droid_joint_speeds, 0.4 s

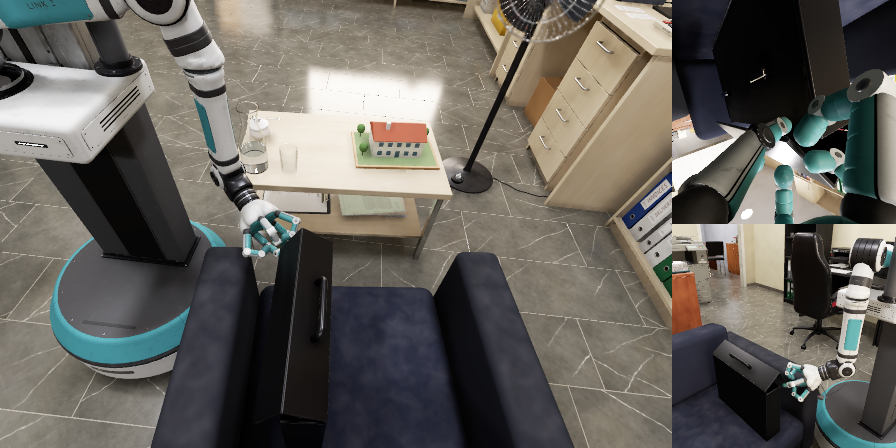R joints -104 73 106 58 -66 -24, 126 551 628, 63 66 -40, -3 54 84, 20, tips 0 0 147, 26 -8 108, 16 22 108, -16 22 108, -25 -8 108. Torso joints 602. Camera 609 681 1312, -66 -1 -75, -9 99 7

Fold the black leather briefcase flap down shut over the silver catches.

[-0.02, 0.25, -0.30, 0.09, -0.06, -0.04, 0.88, 0.000, 0.000, 0.000, 0.000, 0.000, 0.000, 0.000, 0.000, 0.000, 0.000, 0.000, 0.000, 0.000, 0.000, 0.000, 0.000]
